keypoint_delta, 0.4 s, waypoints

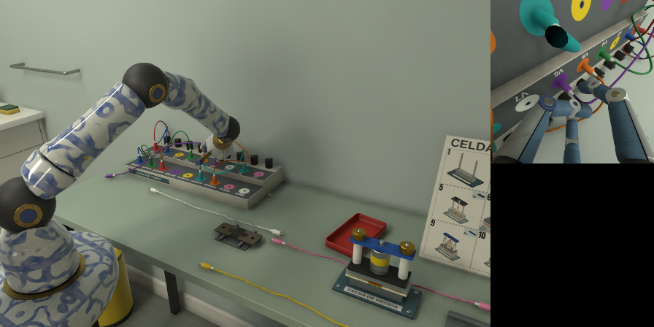R -125 535 1256, -23 63 74, -19 -78 60, 24, tips 0 21 120, 17 9 146, -17 9 146. Base. Camera 626, -2 41 91, 100 5 0

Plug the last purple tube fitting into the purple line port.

R501484487500496504502503499t500500500i500500499m500500499 B500500500
